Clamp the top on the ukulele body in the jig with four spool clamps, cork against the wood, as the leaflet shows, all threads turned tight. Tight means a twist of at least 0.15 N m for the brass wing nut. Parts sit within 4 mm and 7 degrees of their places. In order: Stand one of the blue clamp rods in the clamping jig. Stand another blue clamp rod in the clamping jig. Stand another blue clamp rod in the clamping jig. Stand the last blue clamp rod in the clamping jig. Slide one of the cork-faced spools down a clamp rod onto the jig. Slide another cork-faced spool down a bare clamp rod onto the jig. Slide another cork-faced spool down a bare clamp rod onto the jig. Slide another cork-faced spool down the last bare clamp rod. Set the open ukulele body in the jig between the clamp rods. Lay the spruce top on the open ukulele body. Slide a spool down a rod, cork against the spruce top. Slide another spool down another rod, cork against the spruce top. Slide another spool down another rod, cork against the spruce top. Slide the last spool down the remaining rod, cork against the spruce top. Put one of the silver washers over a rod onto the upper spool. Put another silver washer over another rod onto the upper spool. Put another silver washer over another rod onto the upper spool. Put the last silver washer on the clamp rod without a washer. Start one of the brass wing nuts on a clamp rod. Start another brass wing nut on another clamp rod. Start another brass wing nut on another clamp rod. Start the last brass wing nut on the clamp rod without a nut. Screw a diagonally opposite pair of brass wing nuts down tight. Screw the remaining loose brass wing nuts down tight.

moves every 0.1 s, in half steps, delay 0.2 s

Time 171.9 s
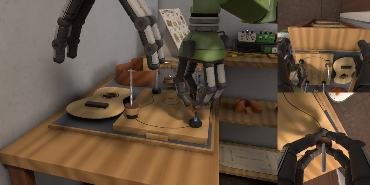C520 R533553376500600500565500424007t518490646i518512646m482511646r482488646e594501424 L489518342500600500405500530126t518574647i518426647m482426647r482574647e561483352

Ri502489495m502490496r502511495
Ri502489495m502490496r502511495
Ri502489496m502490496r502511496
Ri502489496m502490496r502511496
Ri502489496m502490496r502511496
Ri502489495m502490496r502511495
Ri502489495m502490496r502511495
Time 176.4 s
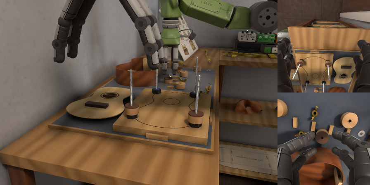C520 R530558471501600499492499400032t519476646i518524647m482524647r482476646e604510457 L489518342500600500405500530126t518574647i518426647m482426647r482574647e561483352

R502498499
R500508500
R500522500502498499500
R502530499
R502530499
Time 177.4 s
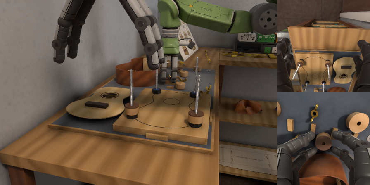C520 R530565471500600500492500400032t519476646i518524647m482524647r482476646e605512457 L489518342500600500405500530126t518574647i518426647m482426647r482574647e561483352

Rt500504500i500495500m500495500r500504500
hold
Rt500504500m500495500r500504500
Rt500504500i500495500m500494500r500504500
Rt500504500i500495500m500495500r500504500
Rt500504500m500494500r500504500
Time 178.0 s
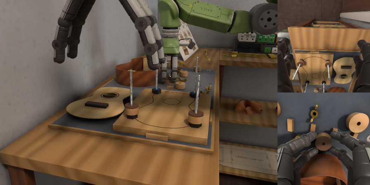C520 R530565471500600500492500400024t519480646i518520646m482519647r482480646e605512457 L489518342500600500405500530126t518574647i518426647m482426647r482574647e561483352

Rt500504500i500495500m500494500r500504500
R502500499t500504500i500495500m500494500r500504500
Rt500504500i500495500m500494499r500504500
Rt500499500i500495500m500500499r500504500
Rt500501500i500498499m500497499r500501500
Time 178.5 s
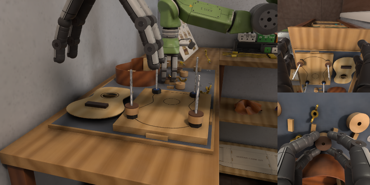C520 R530566471500600500492500400012t519486646i518514647m482512647r482485646e605512457 L489518342500600500405500530126t518574647i518426647m482426647r482574647e561483352

Rt499505498i500494497m500492497r500506497
Rt499509496i500490495m500487495r500510495
Rt500510496i500488495m500486494r500513495
R502486501r500512495
R502464499t500508497
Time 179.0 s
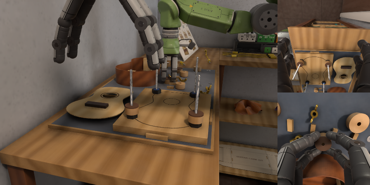C520 R530566471500600500492500400009t519487646i518512646m482510646r482487646e605512457 L489518342500600500405500530126t518574647i518426647m482426647r482574647e561483352

R496442486
R484426463
R473422443
R466424426
R462430417
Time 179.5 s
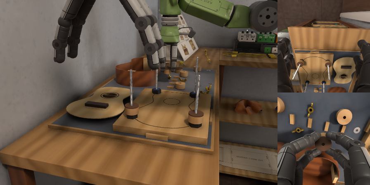C520 R527553466499600500492500400008t519488646i518512646m482510646r482488646e603510456 L489518342500600500405500530126t518574647i518426647m482426647r482574647e561483352

R461430415
R462430417
R464430416
R468436424
R473448435
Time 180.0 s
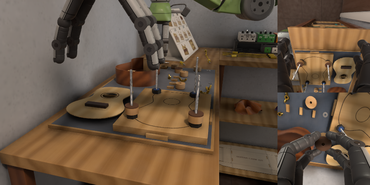C520 R517535444500600501492501400008t519488646i518512646m482510646r482488646e591500450 L489518342500600500405500530126t518574647i518426647m482426647r482574647e561483352

R482466455
R493484479
Re504460501
hold
hold
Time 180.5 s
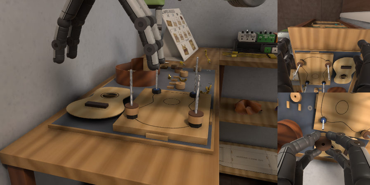C520 R511525432500600501492501400008t519488646i518512646m482510646r482488646e582491444 L489518342500600500405500530126t518574647i518426647m482426647r482574647e561483352

hold
R516510500
R527522499
R525524500
R515518500
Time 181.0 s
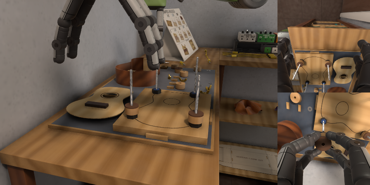C520 R513527432500600500492500400008t519488646i518512646m482510646r482488646e583492444 L489518342500600500405500530126t518574647i518426647m482426647r482574647e561483352

R506510500
hold
hold
hold
R504500501
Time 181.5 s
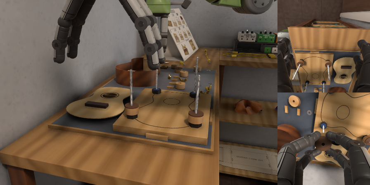C520 R515530431500600500492500400008t519488646i518512646m482510646r482488646e586496444 L489518342500600500405500530126t518574647i518426647m482426647r482574647e561483352

R505502503
R505506503
R502508501
hold
hold
hold
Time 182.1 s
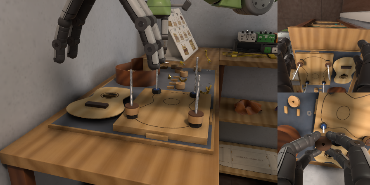C520 R515532432500600500492500400008t519488646i518512646m482510646r482488646e587497444 L489518342500600500405500530126t518574647i518426647m482426647r482574647e561483352

R504524501
R504552501e507524502
R502568501e513524503
R502570501
R502572501
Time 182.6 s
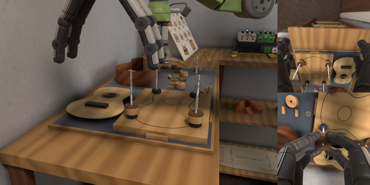C520 R515537431500600500492500400008t519488646i518512646m482510646r482488646e587499444 L489518342500600500405500530126t518574647i518426647m482426647r482574647e561483352

R502568501
R504556501
R504540501
R502520501
R502506501
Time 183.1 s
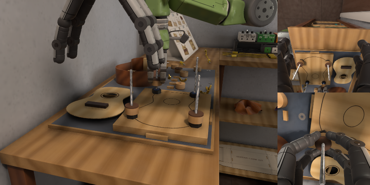C520 R515556431500600500492500400008t519488646i518512646m482510646r482488646e590505445 L489518342500600500405500530126t518574647i518426647m482426647r482574647e561483352

hold
hold
R502500501500502500500t499504499i500494498m500494498r500506498
Rt500499500i500499500m500499500r500501500
Ri500501500m500501500r500499500
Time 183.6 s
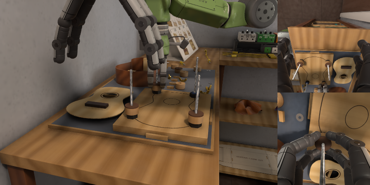C520 R515558431500600500492500400008t519488646i518512646m482510646r482488646e591506445 L489518342500600500405500530126t518574647i518426647m482426647r482574647e561483352

Rt500499500i500502500m500502500r500498500
R502498501t500498500i500502500m500502500r500498500
R502492501t500497500i500503500m500503500r500497500
R502466501t500490500i500510500m500512500r500491500
R502436501t499490500m500512500
R502408501500498500500t499494500m500509500
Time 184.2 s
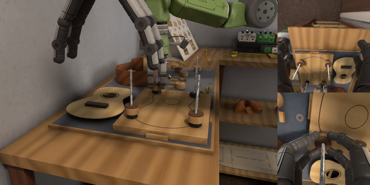C520 R515558431500600500491500400014t519484646i518514646m482513647r482485646e591506445 L489518342500600500405500530126t518574647i518426647m482426647r482574647e561483352

R503396505
R511404528499496498500
R523424556499494498500
R534468584499492498500
R540506599499490498500
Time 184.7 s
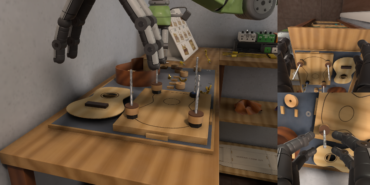C520 R516536433499600500493500400032t518476646i518524646m482524647r482476646e589499445 L489518342500600500405500530126t518574647i518426647m482426647r482574647e561483352

R544530604500490500500
R544536604502490499500
R543538602502490499500
R541538601502490499500
R543538601502490499500
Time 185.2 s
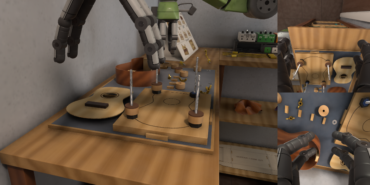C520 R526537458500600499501499400032t518476646i518524646m482524647r482476646e599500454 L489518342500600500405500530126t518574647i518426647m482426647r482574647e561483352

R543536601500492500500
R543536601500492500500
R541536601502490499500
R541538603502490499500
R540538597502490499500
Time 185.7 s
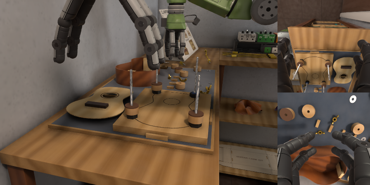C520 R537547484500600499510499400032t518476646i518524646m482524647r482476646e607505460 L489518342500600500405500530126t518574647i518426647m482426647r482574647e561483352

R533540580502492499500
R525540558
R514526531502498499500
Re506468498
hold
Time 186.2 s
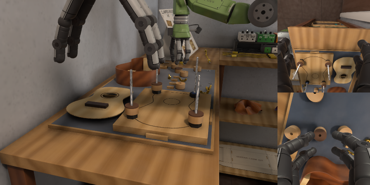C520 R546558507500600499517499402032t518476646i518524646m482524647r482476646e609507466 L489518342500600500405500530126t518574647i518426647m482426647r482574647e561483352

Re505464495
hold
hold
hold
R502500499
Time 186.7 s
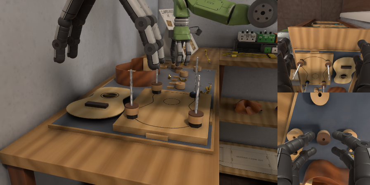C520 R546559508501600500518500402032t518476646i518524646m482524647r482476646e609507466 L489518342500600500405500530126t518574647i518426647m482426647r482574647e561483352

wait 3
R499512498501500502500
R498526499
R499532498
R500528500
R502518499
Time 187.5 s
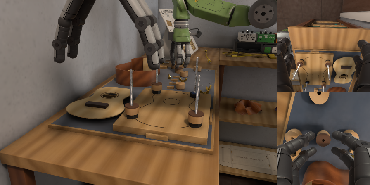C520 R546562508500600500518500402032t518476646i518524646m482524647r482476646e609508465 L489518342500600500405500530126t518574647i518426647m482426647r482574647e561483352

hold
hold
hold
Rt500504500i500496500m500495500r500504500
hold
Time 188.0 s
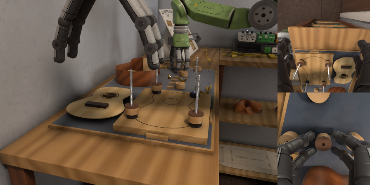C520 R546566508500600500518500402032t518476646i518524646m482524647r482476646e610509465 L489518342500600500405500530126t518574647i518426647m482426647r482574647e561483352

Rt500504500i500496500m500495500
Rt500504500i500496500m500495500r500504500
Rt500504500i500496500m500495500r500504500
Rt500504501i500496501m500495500
Rt500504500i500496500m500495499r500504500
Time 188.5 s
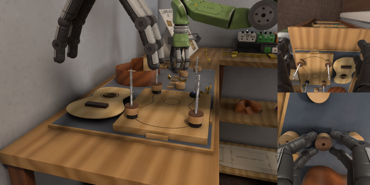C520 R546566508500600500518500402022t518481646i518519646m482518647r482481646e610509465 L489518342500600500405500530126t518574647i518426647m482426647r482574647e561483352

Rt500505500i500495500m500495500r500504500
Rt500505500i500494500m500495500
Rt500499500m500501500r500504500
Rt500499500i500500499r500501501
Rt500505498i500495498m500494498r500504499
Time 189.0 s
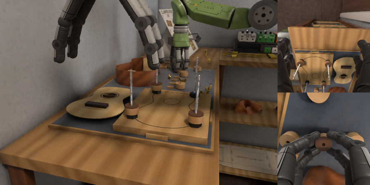C520 R546566508500600500518500402011t518487647i518513647m482512647r482486646e610509465 L489518342500600500405500530126t518574647i518426647m482426647r482574647e561483352

Rt500510497i500491496m500487496r500508497
Rt500511496i500486494m500484494r500513494
R501488498r500513494
R500468494
R501454471m500488495
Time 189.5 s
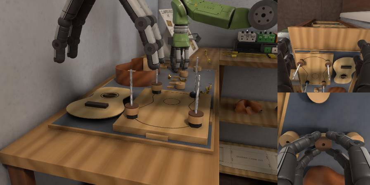C520 R546566508500600500518500402007t519488646i518511646m482510646r482487646e610509465 L489518342500600500405500530126t518574647i518426647m482426647r482574647e561483352

R499452434
R496454406
R495454394
R495454392
R495454394
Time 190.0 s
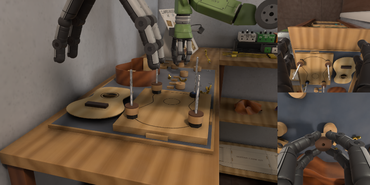C520 R545554493500600501518501402007t519488646i518511646m482510646r482487646e612508461 L489518342500600500405500530126t518574647i518426647m482426647r482574647e561483352

R495454394
R495456394
R495456394
R495456394
R495454394
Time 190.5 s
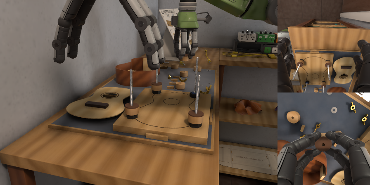C520 R543542465500600501518501402007t519488646i518511646m482510646r482487646e615505455 L489518342500600500405500530126t518574647i518426647m482426647r482574647e561483352

R495454394
R495452394
R495454394
R497458402
R497468416
